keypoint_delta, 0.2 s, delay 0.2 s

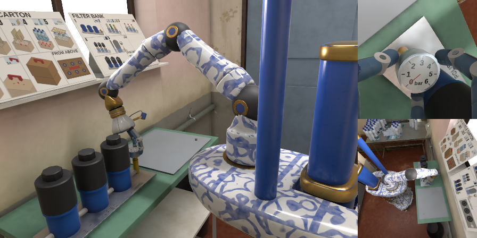R -196 439 913, 31 93 -19, -9 -17 -98, 49, tips 0 -34 146, 28 16 147, -28 16 147. Base. Camera 541, -2 32 95, 100 5 0

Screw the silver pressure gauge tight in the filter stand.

R509501510495497459470503502t500515495i480488491m520488492 B500500500
